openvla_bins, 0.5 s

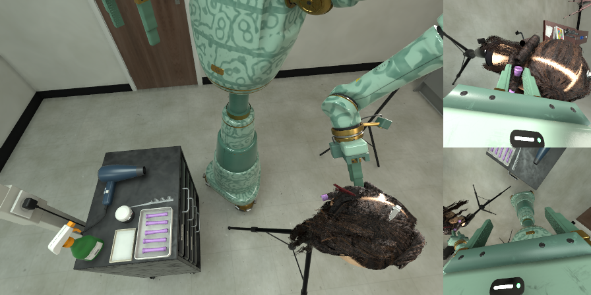R -177 -242 418, 4 56 83, -77 -52 39, 110. L 359 86 550, 31 92 23, -27 32 -91, 25. Camera 1744, -4 -56 -83

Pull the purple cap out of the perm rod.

128 128 128 128 128 128 255 128 132 129 126 128 134 58
